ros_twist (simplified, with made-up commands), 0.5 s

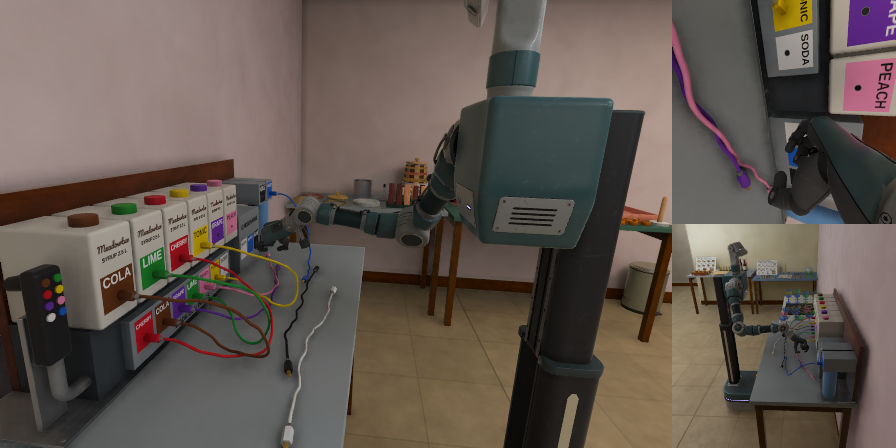R 600 -497 905, 20 -62 -75, 94 34 -3, 16, tips 17 25 106, 17 69 108, 6 44 74, -10 41 66, -21 39 59. Base. Camera 261 660 1290, 10 -97 -23, -99 -11 3

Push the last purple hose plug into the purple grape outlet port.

twist: {linear: {x: -0.014, y: -0.080, z: -0.041}, angular: {x: 0.08, y: -0.03, z: -0.17}}
gripper: {position: 0.016}
thumb: {thumb_x: 0.000, thumb_y: 0.000, thumb_z: 0.000}
index: {index_x: 0.000, index_y: 0.000, index_z: 0.000}
middle: {middle_x: 0.000, middle_y: 0.000, middle_z: 0.000}
ring: {ring_x: 0.000, ring_y: 0.000, ring_z: 0.000}
little: {little_x: 0.000, little_y: 0.000, little_z: 0.000}
cmd_vel: {linear: {x: 0.000, y: 0.000}, angular: {z: 0.000}}
